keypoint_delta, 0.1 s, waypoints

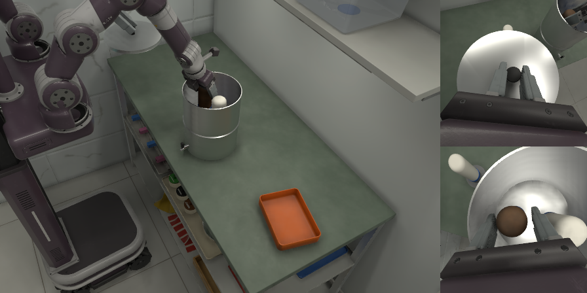R -18 830 1037, 24 91 34, 81 0 -58, 63. L -289 707 1231, 67 74 -1, -1 0 -100, 27. Base. Camera 1051, 3 73 68, 100 -4 0

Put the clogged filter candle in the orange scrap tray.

R499501500534499477469499523 L500500500500500527500500473 B500499500
